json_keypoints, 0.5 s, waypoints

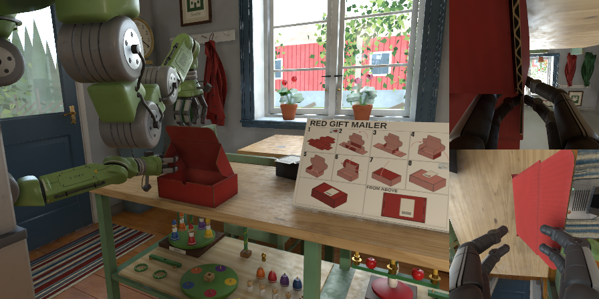R 610 -1 261, 10 2 -99, -100 1 -10, 53, tips 18 -34 146, 18 35 147, -18 34 146, -18 -34 147. L 593 88 113, 99 -9 -12, 9 99 5, 0, tips 18 4 146, 18 -8 145, -18 -8 145, -18 5 145. Base. Camera -306 -697 403, 83 52 -21, 52 -85 -3
{"right": {"points": [598.1, -2.8, 380.6, 646.1, -0.9, 264.7, 573.7, -0.3, 257.6], "thumb": [18.4, -34.2, 146.5], "index": [18.4, 34.6, 146.7], "middle": [-18.4, 34.5, 146.3], "ring": [-18.4, -34.5, 146.7]}, "left": {"points": [474.4, 98.3, 126.6, 594.1, 97.9, 113.2, 592.2, 78.0, 112.1], "thumb": [18.1, 4.0, 145.5], "index": [18.4, -8.2, 145.3], "middle": [-18.4, -7.5, 145.2], "ring": [-18.4, 4.9, 145.2]}, "base": [0.0, 0.0, 0.000]}

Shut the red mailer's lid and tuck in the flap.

{"right": {"points": [566.7, 34.0, 346.6, 613.7, 34.7, 230.3, 541.2, 35.1, 223.8], "thumb": [18.4, -34.4, 146.7], "index": [18.4, 35.0, 146.7], "middle": [-18.4, 35.1, 146.5], "ring": [-18.4, -34.2, 146.8]}, "left": {"points": [474.2, 99.7, 123.2, 593.7, 99.3, 108.9, 591.9, 79.4, 107.7], "thumb": [18.2, -21.1, 128.8], "index": [18.4, 27.2, 121.9], "middle": [-18.4, 26.2, 122.4], "ring": [-18.4, -27.2, 124.0]}}
